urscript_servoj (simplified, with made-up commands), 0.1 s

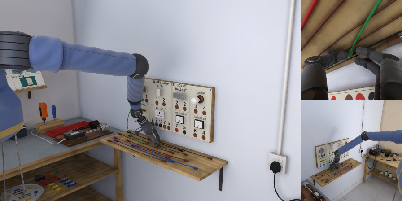R joints 80 34 -119 63 -51 -26 100, 984 -492 831, 36 -40 -84, 89 43 17, 18, tips 0 -21 159, 15 20 160, -15 19 160. Torso joints 887. Base. Camera -832 -1059 1577, 92 31 -24, 32 -95 -1
servoj([1.3948, 0.5884, -2.0721, 1.1059, -0.8832, -0.4456, 1.7494])
rq_move(225)
set_thumb([0.000, -0.021, 0.159])
set_index([0.015, 0.020, 0.160])
set_middle([-0.015, 0.019, 0.160])
set_torso([0.887])
set_base([0.000, 0.000, 0.0000])

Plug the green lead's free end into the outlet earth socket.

servoj([1.3898, 0.5862, -2.0718, 1.0995, -0.8786, -0.4450, 1.7467])
rq_move(224)
set_thumb([0.000, -0.021, 0.158])
set_index([0.015, 0.019, 0.161])
set_base([0.000, 0.000, 0.0001])
